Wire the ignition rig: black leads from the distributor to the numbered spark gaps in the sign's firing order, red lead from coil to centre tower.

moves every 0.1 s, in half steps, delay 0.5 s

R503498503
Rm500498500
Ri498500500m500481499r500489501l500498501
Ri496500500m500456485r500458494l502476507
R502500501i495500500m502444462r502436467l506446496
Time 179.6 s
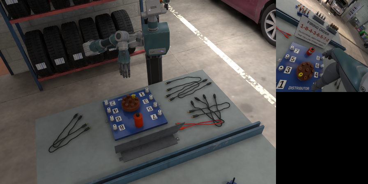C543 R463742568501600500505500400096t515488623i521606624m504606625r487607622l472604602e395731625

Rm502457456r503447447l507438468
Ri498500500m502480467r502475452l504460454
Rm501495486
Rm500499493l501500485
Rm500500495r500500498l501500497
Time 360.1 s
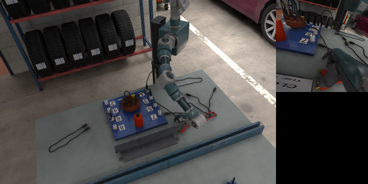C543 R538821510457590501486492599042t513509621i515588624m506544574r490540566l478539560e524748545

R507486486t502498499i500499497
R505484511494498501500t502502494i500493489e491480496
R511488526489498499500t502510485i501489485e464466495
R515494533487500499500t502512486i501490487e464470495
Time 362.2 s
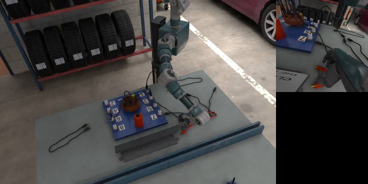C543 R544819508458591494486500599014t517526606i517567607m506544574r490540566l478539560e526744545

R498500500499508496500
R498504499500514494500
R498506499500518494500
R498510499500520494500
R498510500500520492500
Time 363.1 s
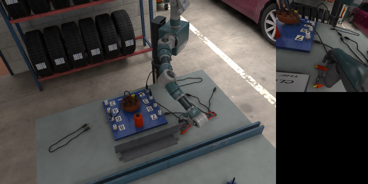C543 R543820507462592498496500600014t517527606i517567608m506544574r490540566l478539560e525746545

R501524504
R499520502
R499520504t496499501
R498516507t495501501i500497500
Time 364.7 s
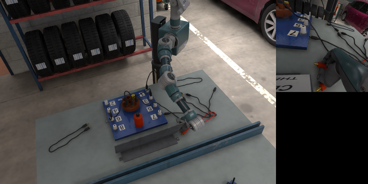C543 R544826507466594502506500600005t518532606i518561608m506543572r490540566l478539560e526750545

R497472505t501513494i503486493m500500497r500500497l500500498
R497460505t500509496i502490495m500500497l500500498
R499448504t500505498i502492496r500501497l500501498e491472498
R499442502m500501498r500501497l500501498
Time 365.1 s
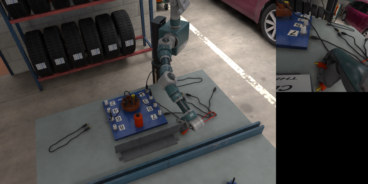C543 R544827508466594502506500600002t518534605i519559606m506543568r490540562l479540557e526750545

R499444502l500501498
R499454504r500501498l500501498
R497470505
hold
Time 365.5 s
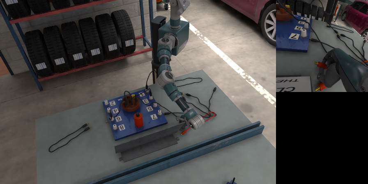C543 R543821508466594502506500600002t518534605i518559608m506543564r490540559l479540554e523748545

Rr500502499
hold
hold
R501496504
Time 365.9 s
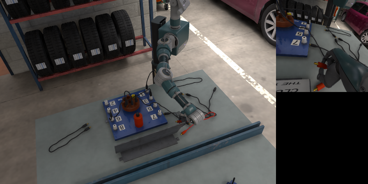C543 R543811508466594502506500600003t518533606i519559608m506544563r490541556l478541551e519742545

R501486504e506492500
R501472504e508478500
R499460504e506462500
R497450505e506454500
R499440504e504448499
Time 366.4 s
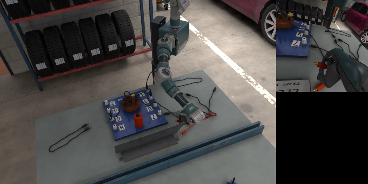C543 R543810508466594502506500600003t518533606i519559608m506544563r490543555l478542551e519742545

R499440504e504452499
R499452504e506460499
R499460502e506466499
R499464502e508470500
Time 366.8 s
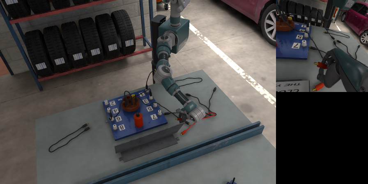C543 R543805508466594502506500600003t518533606i519559608m506544563r490543555l478542551e519737545

R499464504e506470499
R500466506e506470499
R499464504e506470499
R499466504e508470500
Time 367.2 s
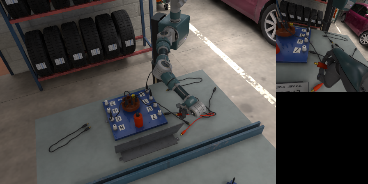C543 R543794508466594502506500600003t518533606i519559608m506544563r490543555l478542551e519727545

R499462504e506468499
R499462504e506468499
R499464504e506470500
R499466504e508470500
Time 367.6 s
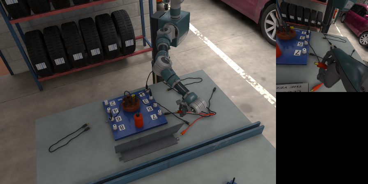C543 R543787508466594502505500600003t518533606i519559608m506544563r490543555l478542551e519720545

R499464504e508470500
R499462504e508468500
R499464504e510464499
R499474504e512470499
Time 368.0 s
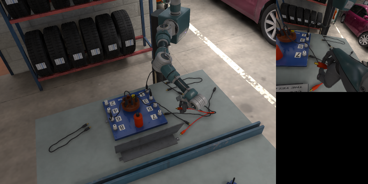C543 R543780508466594502506500600003t518533606i519559608m506544563r490543555l478542551e518713545

hold
R499496504
hold
hold
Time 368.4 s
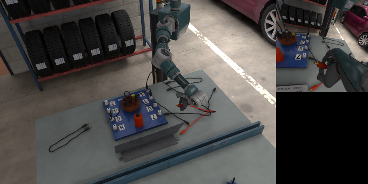C543 R543773508466594502506500600003t518533606i519559608m506544563r490543555l478542551e518706545

hold
R514494523498504500500
R529492542498508500500
R545494565496518501500
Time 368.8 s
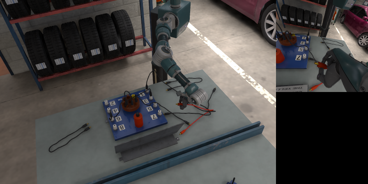C543 R543771507466594502506500600003t518533606i519559608m506544563r490543555l478542551e519702545

R557500578494526501500t502508496i501491495
R564504591494534501500t502510495i501489494e470496504
R566508597492540500500t502512494i502488493
R562510598492542500500t501513494i502486492
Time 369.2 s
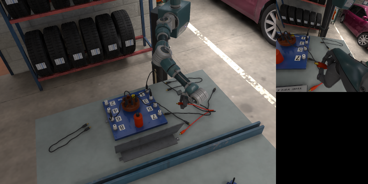C543 R545771510465594502507500600003t518533606i519559608m506544563r490543555l478542551e518702545

R560514596492542500500t501515493i503485491
R555516593494542500500t501516492i499484489
R552520592493542498500t503517491i497484489
R548524593493542498500t503517492
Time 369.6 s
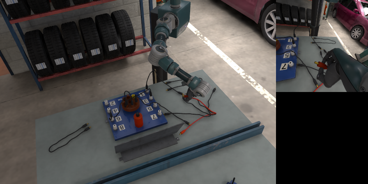C543 R556771525464593505525504597003t519534606i518559608m506544563r490543555l478542551e513701546

R547530595493542496500
R544536598493542496500
R540542599494542493500
R537550598496540493500e498500499
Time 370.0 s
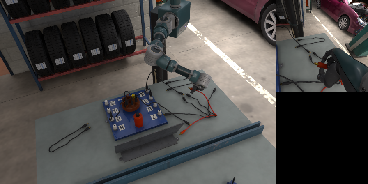C543 R568774543466593510551510585002t518534605i520559608m506544563r490543555l478542551e506701547

R533556599498538492500e512502497
R531560597499536490500e519508495
R527564596501536489500e516522496
R524564593501532489500e526534496
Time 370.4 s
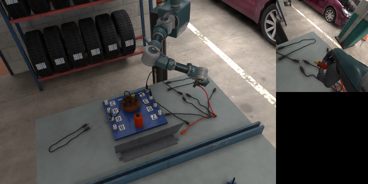C543 R578780562470594515573513567002t519534606i518559607m506544563r490543555l478542551e502703548

R521560590502530491500
R522556587504524491500e534550497
R522552585506522492500e526566504
R522552579506522492500
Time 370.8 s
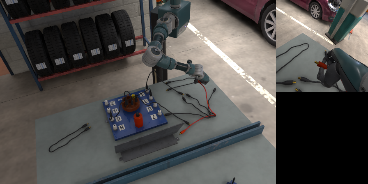C543 R585792581480596520589509546002t519534606i518559607m506544563r490543555l478542551e504704548

R522554571506520492500
R518556555504516493500
R513550534
R506538515500504498500
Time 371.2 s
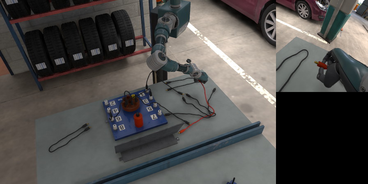C543 R590804598489596526596503528002t519534606i518559607m506544563r490543555l478542551e511711547

R503520505t501516492i503484491m500501499
Rt501511495i502488494
Rt500507498i501492496l500501499
hold
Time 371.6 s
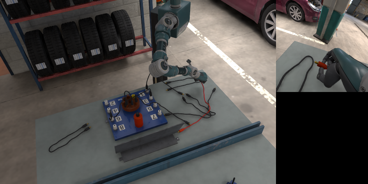C543 R594815611496595531599498516002t519534606i518559607m506544563r490543555l478542551e513728550

hold
Ri502491495l501500500
hold
R498500500
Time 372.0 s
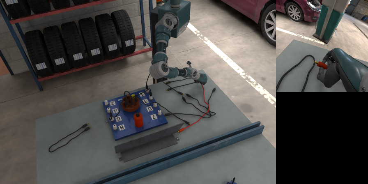C543 R595819612497595530599498516003t519534606i518559608m506545562r490543555l478542551e514733552

hold
R500500502
hold
hold
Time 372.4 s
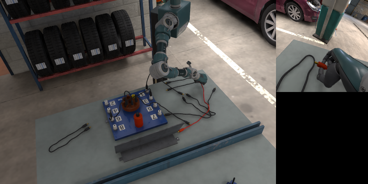C543 R595819612497595530599498516004t518533607i518559608m506545562r490543555l478542550e514733552

R499512502
R499524502
R499528504
R501518504t500507497i501494497
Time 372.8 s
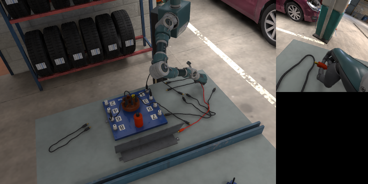C543 R595819611497595530599498516004t518533607i519559608m506545562r490543555l478542550e514733552

R501510504t500502499i500498499
Rt500499500i500501500
Rt500498500i500501500
R499498502t500497501i500501500
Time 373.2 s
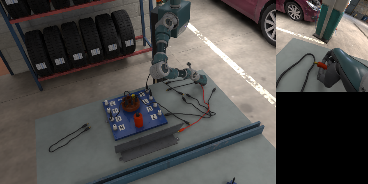C543 R595822611497595530599498516004t518533607i519559608m506545562r490543555l478542550e514734552

Rt500497501i500502499
Rt499494500i499506499m500499502r500499501l500499501
Rt499493499i499509499m500498506r500499502l501497503
Rt499495499i499507500m500498507r500498506l500498504
